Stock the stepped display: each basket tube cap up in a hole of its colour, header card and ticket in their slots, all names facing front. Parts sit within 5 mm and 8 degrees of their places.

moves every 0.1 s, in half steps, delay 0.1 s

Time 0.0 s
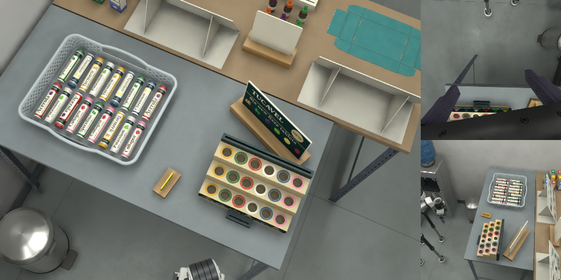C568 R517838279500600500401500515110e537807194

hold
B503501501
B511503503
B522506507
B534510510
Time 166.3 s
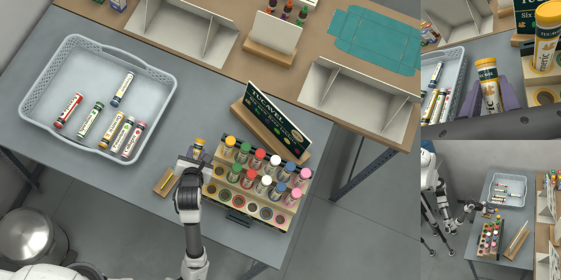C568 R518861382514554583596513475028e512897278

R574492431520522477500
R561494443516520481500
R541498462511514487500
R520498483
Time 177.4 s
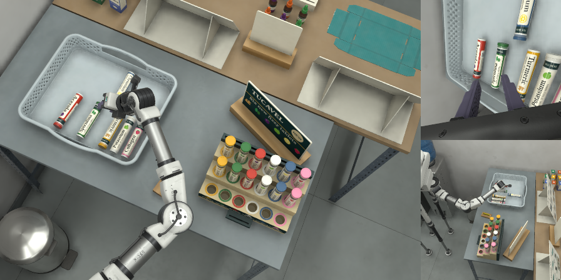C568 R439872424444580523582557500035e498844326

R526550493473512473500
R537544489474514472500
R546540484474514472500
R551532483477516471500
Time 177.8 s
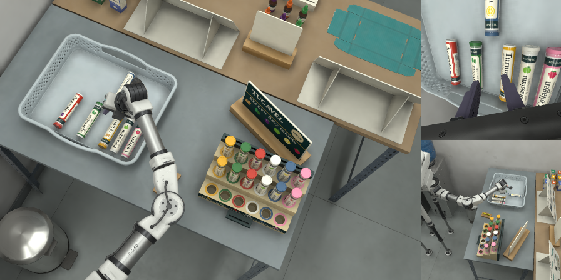C568 R444883423461592510590540483035e493839331

R556528481477516471500
R560522478477516471500
R563516475478518472500
R558512477483516476500
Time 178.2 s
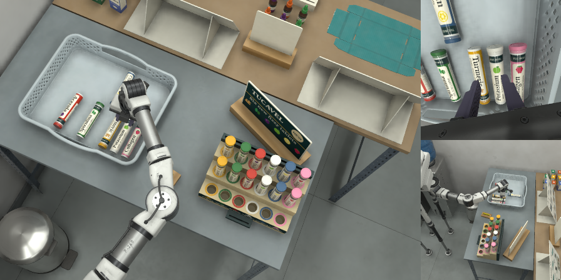C568 R455889419481598496593517468035e490835333

R546508483486512480500
R527506491
hold
hold
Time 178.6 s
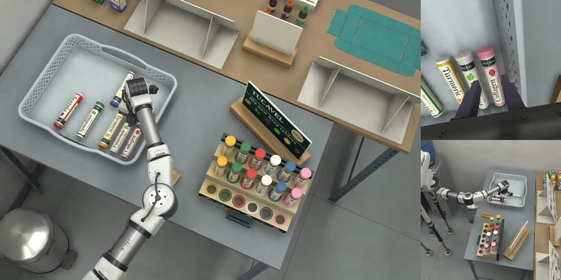C568 R464891415494599488591501459035e489833334

hold
hold
hold
R499522502
R497544501500498500500
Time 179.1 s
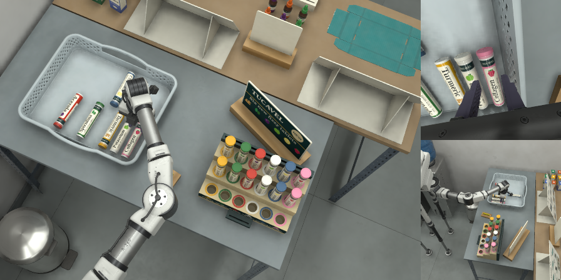C568 R464891415494599488591501459035e489833334

R497556501
R499550502501498498500
R502544501
R500538500
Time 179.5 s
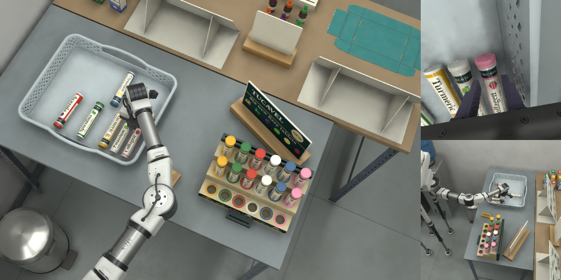C568 R464901415495599487592500460035e488837335

R500524500
hold
hold
hold
R500500500500500500465
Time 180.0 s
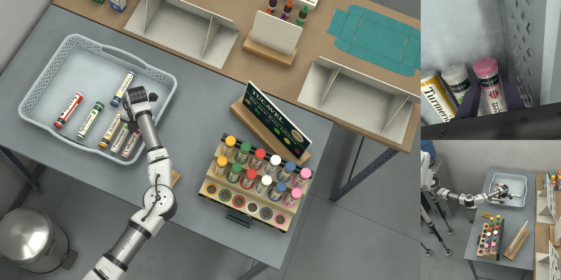C568 R464905415495599488592500460035e488840335

hold
hold
hold
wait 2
R500482500
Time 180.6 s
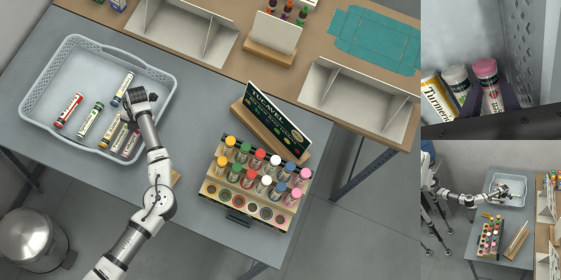C568 R464906415495599488592500460028e488840335

R500450500
R499418497
R498402490
R494400479500502496500
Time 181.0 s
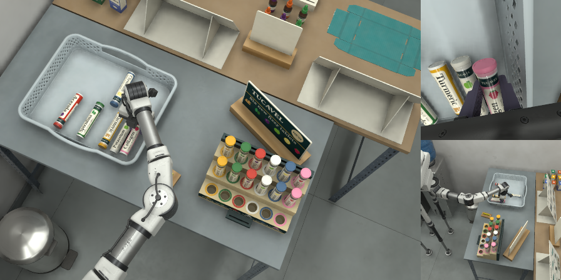C568 R464894415495599488592500460028e489835334

R492398467502502492500
R488400452505502489500
R488404438511502487500
R490412426512500486500
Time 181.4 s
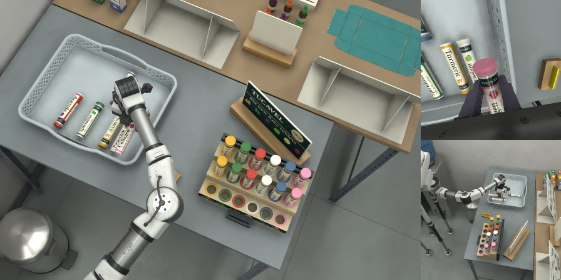C568 R462874407501600491591496459028e492823329

R493418419513498486500
R497424416514494489500e543448425
R500428413519490489500e545454417
R506430411521488490500
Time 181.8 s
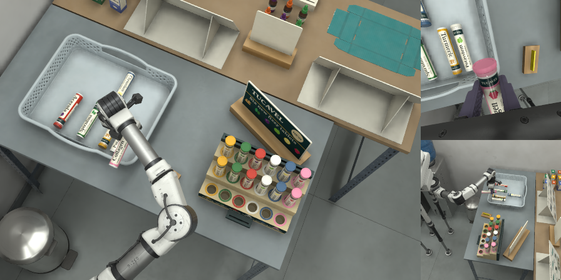C568 R460857391510599503591492460028e501810315

R513432410521486493500
R519434411523484494500
R525436412525482494500
R530440412526480497500
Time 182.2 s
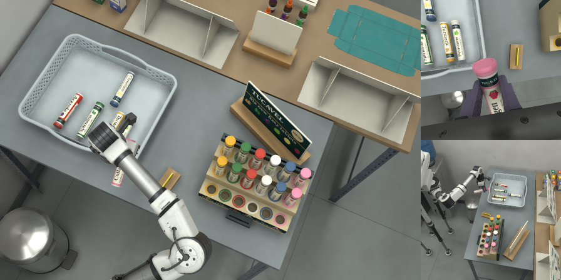C568 R463844373516597521594492468028e510802295

R536442413527480500500
R546444416529480501500e545552373
R554448417529480501500e539572374
R561452421530480502500
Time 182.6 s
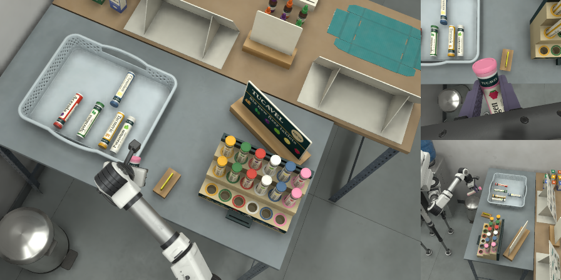C568 R470832355513590542598495481028e518806269

R568456424530482503500
R576462428530484506500
R584468432530488506500
R591476438530490506500
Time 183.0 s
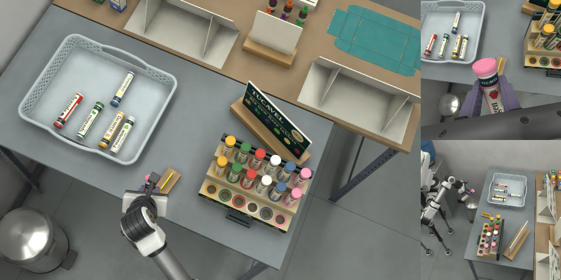C568 R484824339505579561600500492028e523826245

R596482445530494506500
R602490452529496505500
R607498459528500502500
R609506464525504503500
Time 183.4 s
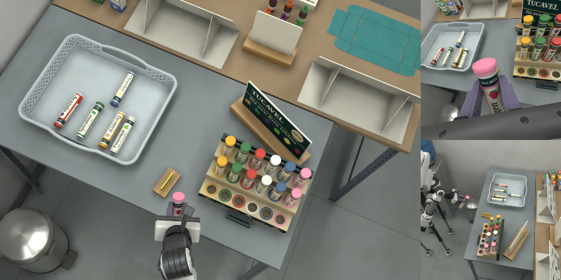C568 R504821328499565576600505497028e519851229

R611512470523508503500
R613518475522510500500
R613526482521514499500
R613532487519516498500
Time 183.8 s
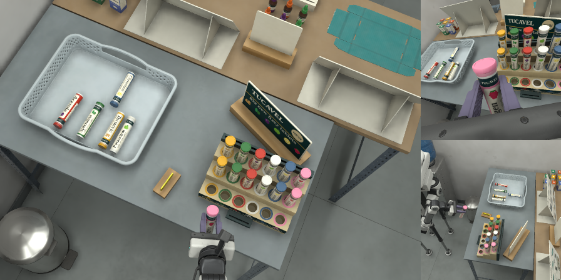C568 R527824322503551586600506493028e513869225

R612538490517518497500
R609542496516518495500
R609548500514520494500
R606554503512522493500
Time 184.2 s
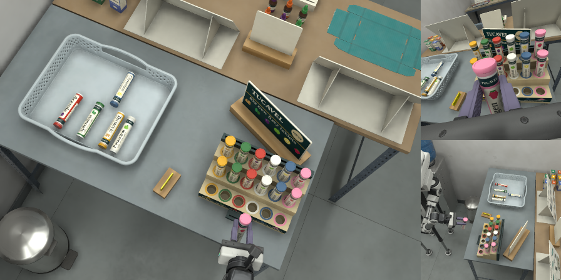C568 R549832320514541590598505482028e508881226

R601560503511522492500
R595568506511522492500
R585578508508520493500
R572578508505518494500
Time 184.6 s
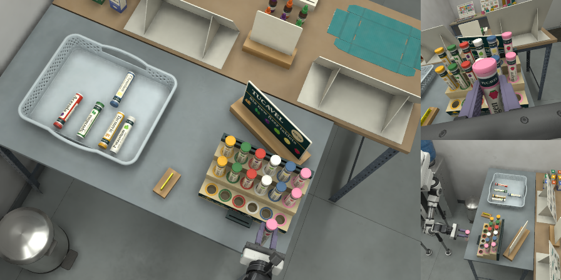C568 R570845320530533590595502468028e504891229

R557568506505514494500
R538546505504510495500
R518522504
hold
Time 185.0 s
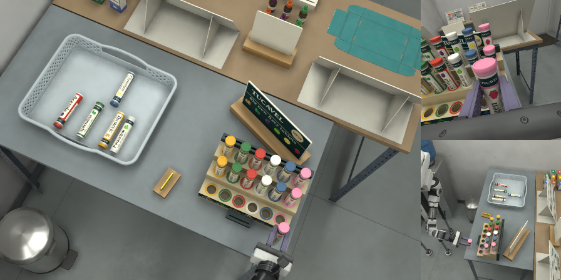C568 R580858321539529588592500460028e499899233

hold
hold
hold
R511512523499510497500
R522524546499520497500
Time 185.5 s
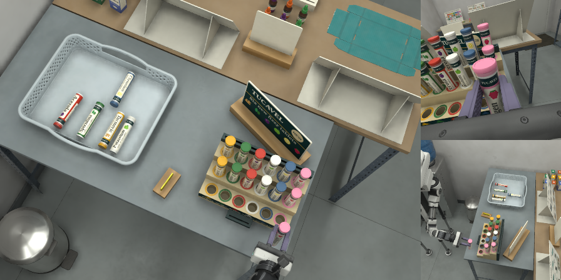C568 R580858321539529588591500459028e499900233

R527536567497526496500
R531538569497526496500
R526536560499518497500
R521532548
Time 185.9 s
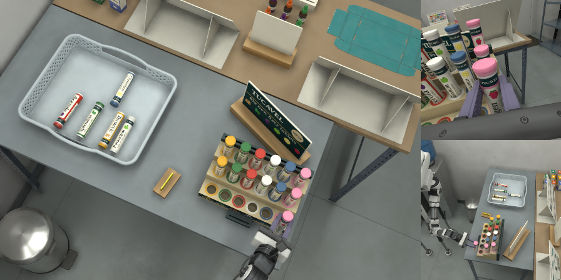C568 R586864332552529580584497446028e499902240

R515522534500504500500
R510512525
R507504517
R505504512
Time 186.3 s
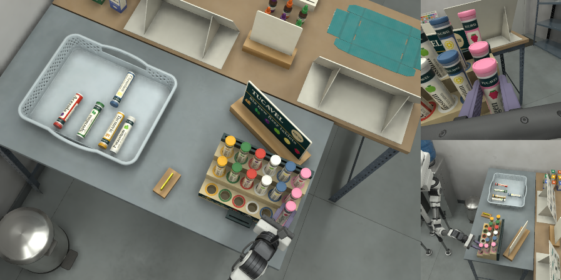C568 R589869340556529578582497442028e500903245

R503502508
R501502503
R496504494506498496500
R493506483514500494500
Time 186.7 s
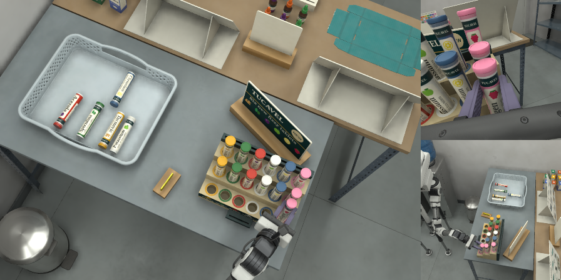C568 R590870341556529578582497442028e500902246

R492514480520500492500
R494518481517500493500
R496526489512500495500
R498528495505500498500
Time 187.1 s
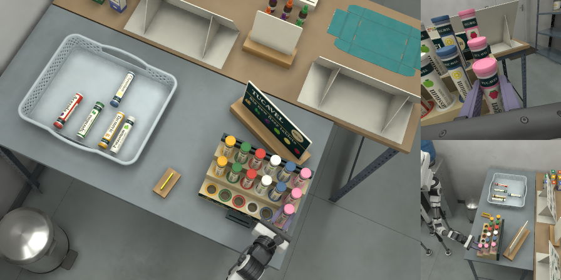C568 R589872338557518580582499442028e493909245

R499526497
R500518500
hold
hold
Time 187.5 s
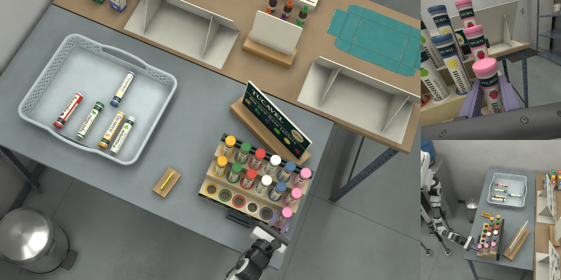C568 R588877337557516581582500443028e489912246

hold
hold
hold
R500500500500500500510
R500500500500500500507
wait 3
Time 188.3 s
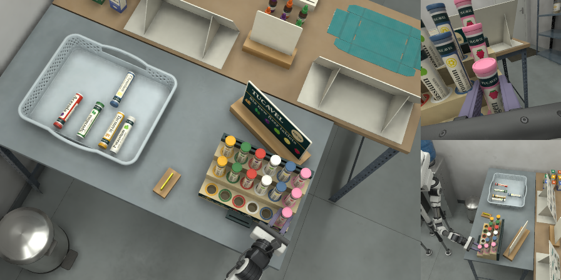C568 R589878338557516581582500443028e489912246

hold
R496500494
R490498484
R479494470
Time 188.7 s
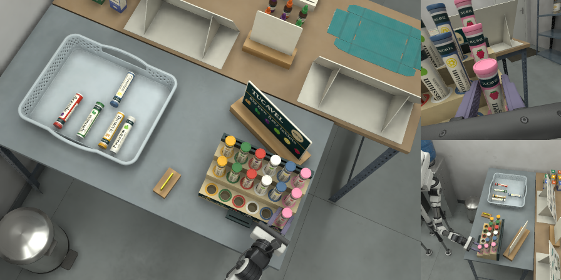C568 R588878337557516581582500443035e489912246

R468492456
R452478461496496494500
R436458484491490482500e481506480
R423444511486482473500
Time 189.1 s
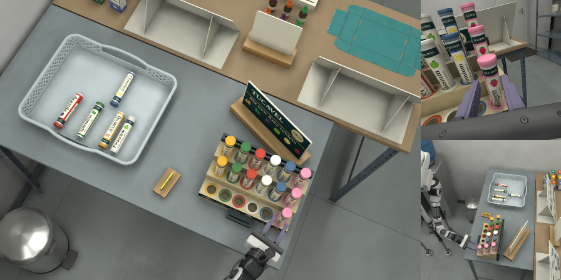C568 R582875330557516581582498443035e484916243

R418440531485480471500
R414444543484478470500
R410448552484476470500
R406454556484476470500
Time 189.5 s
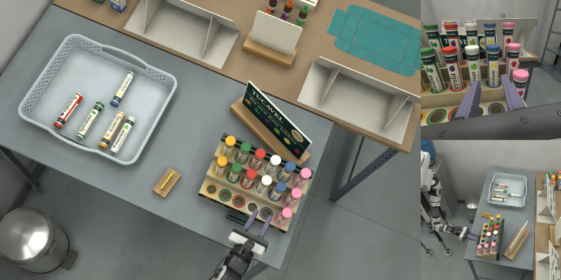C568 R566864335549514586586476455035e484915241

R405460562484476470500
R402468568483476472500e537474502
R403474570484476474500
R403482575483476476500
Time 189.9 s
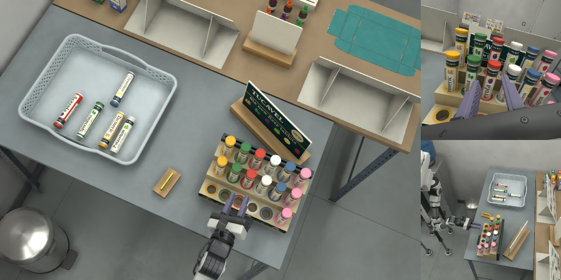C568 R547855348537516592585454474035e490911242

R405490576483474476500
R406496578483474476500
R408502579485474477500
R408506582485474477500
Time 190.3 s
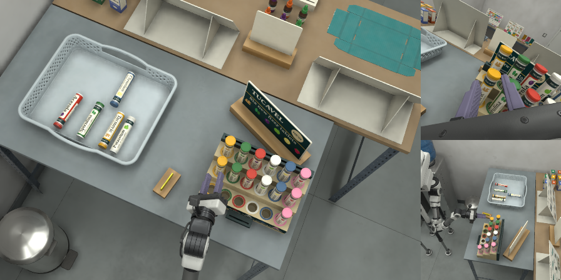C568 R528853363524523594578438495035e499904246

R408510582485474477500
R411514581485474477500
R413518582485472477500
R416522581484472474500
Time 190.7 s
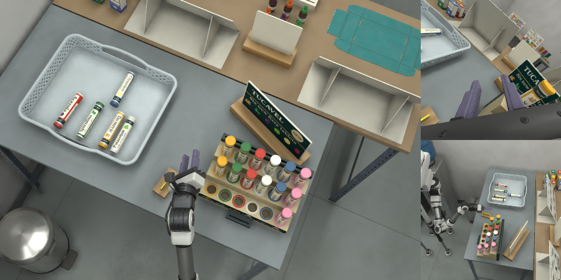C568 R509854380511530595566426516035e507896257

R420524581484472474500
R423526576486472475500
R426526573486470475500
R431528568486470473500
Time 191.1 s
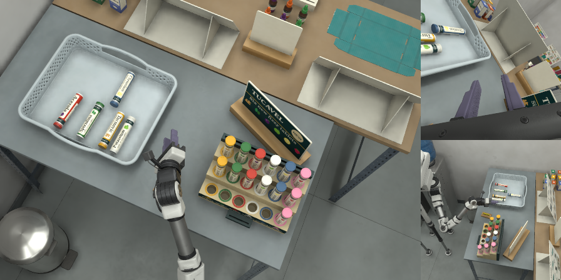C568 R493859397499540591547419536035e513886271

R436528567486472473500
R440530564486474473500
R443528561485474472500
R446530556485472472500
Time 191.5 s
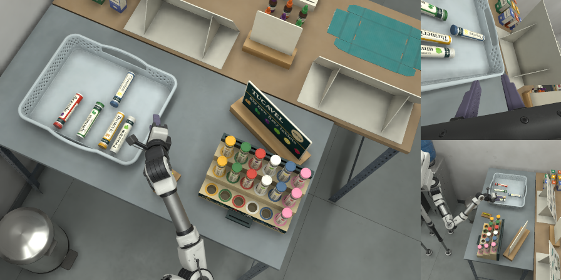C568 R479865411489551585522418552035e515876286

R449528553486472473500
R453528550486474473500
R457528548487474471500
R457528546485474471500
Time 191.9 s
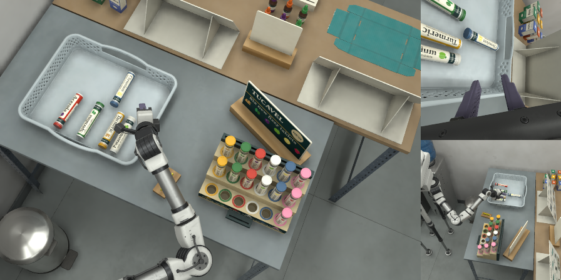C568 R469871423484562577496422562035e513865300

R461526543485474471500
R463524540485474471500
R465526539485474471500
R468524538485476471500
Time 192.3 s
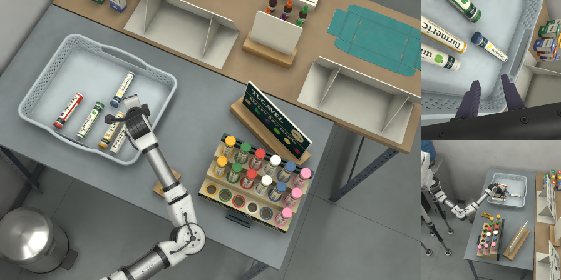C568 R461876432485573567468433567035e508856314

R470524534485476471500
R473522533487476471500
R473522531485474471500
R474520530485476471500
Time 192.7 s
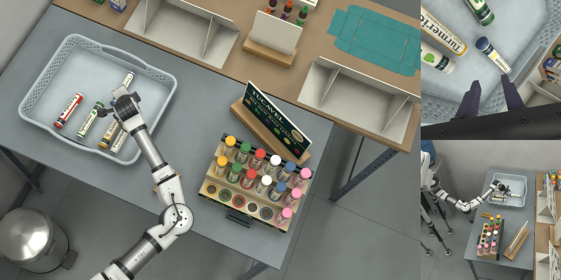C568 R454881439490582556444449565035e499848326

R477520529485476471500
R478518527485476471500
R481518526485476471500
R480516523486476469500
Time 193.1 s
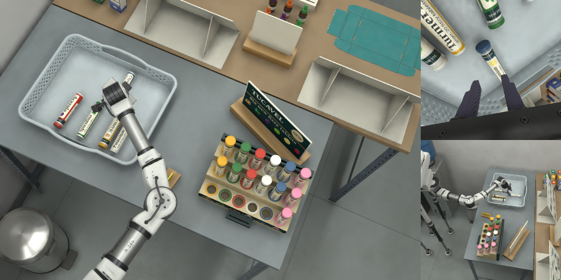C568 R450885445499589546425469558035e486843336

R482516522486476469500
R483514521485478471500
R488512516487482476500
R492506512493488483500
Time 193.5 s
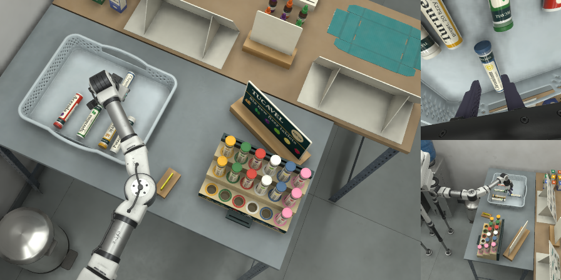C568 R446889450511592537412492546035e472839344

hold
hold
hold
R500526500500498500500
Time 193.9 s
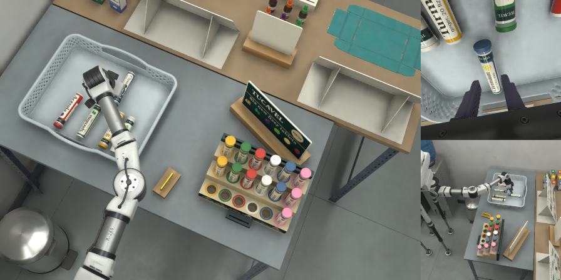C568 R445890451516593534409500541035e466839346

R503552499500496500500
R503562499
R502552501
R500546500
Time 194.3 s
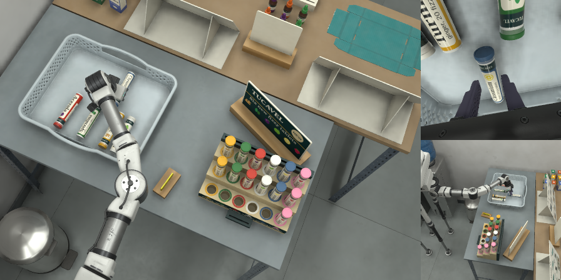C568 R445898451515593534408500540035e467842346

R500542500
R500526500
R500510500
hold
